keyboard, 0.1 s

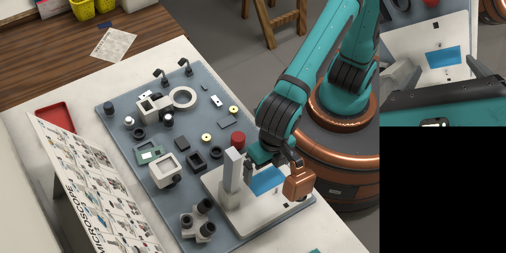R 177 1105 676, -1 100 0, 86 1 52, 109. Camera 1183, -1 80 59, 100 2 0

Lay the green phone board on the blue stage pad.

> a9 r5 w14 x6
